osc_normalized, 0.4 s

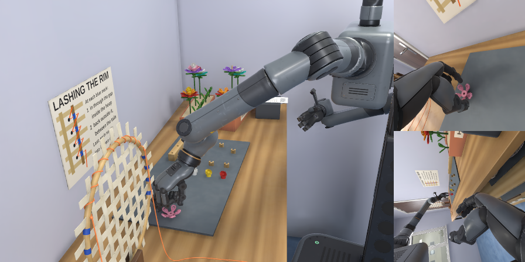R 217 -57 941, -34 83 44, 64 55 -53, 50, tips 17 13 124, 27 79 125, 6 80 125, -16 80 121. L 448 662 904, -1 0 -100, -53 -85 0, 28, tips 17 -16 123, 26 -78 125, 6 -44 75, -13 -40 67. Base. Camera -25 1328 1491, 45 -79 -41, -88 -47 -5

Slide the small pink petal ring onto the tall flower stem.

[0.000, 0.000, 0.000, 0.000, 0.000, 0.000, -0.05, 0.000, 0.000, 0.000, 0.000, 0.000, 0.000, 0.000, 0.000, 0.000, 0.000, 0.000, 0.000, 0.000, -0.004, -0.087, 0.000, 0.000, 0.000, 0.41, 0.000, 0.000, 0.000, 0.000, 0.000, 0.000, 0.000, 0.000, 0.000, 0.000, 0.000, 0.000, 0.000, 0.000, 0.000]
